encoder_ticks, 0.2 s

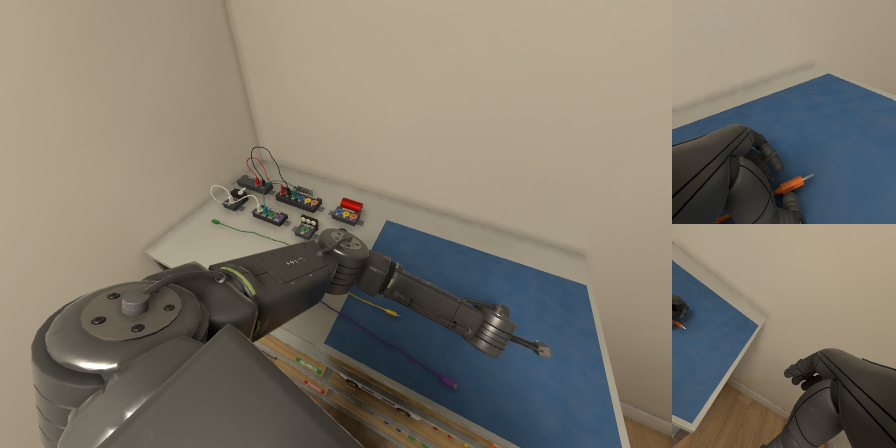R joints 117 113 -93 133 85 -79 20, 344 -420 309, 0 0 -100, 100 1 0, 81, tips 13 -10 103, 18 89 104, 3 90 105, -11 90 102, -24 88 86. L joints 59 5 -95 78 17 -60 115, 531 -131 18, 9 -43 -90, -98 -20 0, 14, tips 14 -21 91, 14 -58 91, 5 -37 62, -8 -33 56, -18 -33 50. Torso joints 800. Base. Head 37 46. Camera 118 46 621, 56 42 -72, 60 -80 0
3384,3335,995,3563,3015,1152,2276,81,13,-10,103,18,89,104,3,90,105,-11,90,102,-24,88,86,2720,2105,971,2940,2240,1367,3355,14,14,-21,91,14,-58,91,5,-37,62,-8,-33,56,-18,-33,50,800,0,0,2048,2464,2569

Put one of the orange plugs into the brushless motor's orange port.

3385,3336,995,3563,3016,1152,2276,81,13,-10,103,18,89,104,3,90,105,-11,90,102,-24,88,86,2701,2092,972,2887,2227,1399,3359,12,14,-22,91,14,-56,91,5,-37,62,-8,-33,56,-17,-33,50,800,0,0,2048,2463,2569
